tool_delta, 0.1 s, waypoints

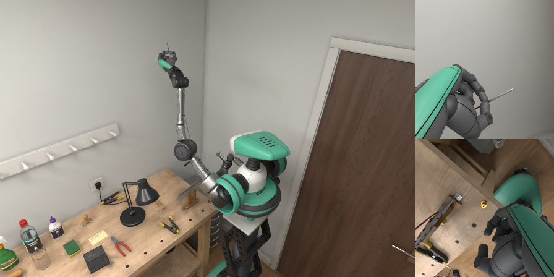R 80 1227 1399, -66 37 -66, 21 93 31, 6, tips 18 32 106, 18 62 108, 6 44 74, -10 40 66, -22 40 59. L -185 319 1362, 17 -48 86, 97 -8 -24, 0, tips 17 -39 106, 19 -52 108, 7 -45 63, -10 -43 56, -22 -42 51. Base. Camera 1406, 2 52 85, 100 -3 0

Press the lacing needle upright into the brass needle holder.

R500500499499500499501t500500500i500500500m500500500r500500500l500500500 L513502502501503501500t503483489i504516488m500500501r500500500l500500500 B500500500
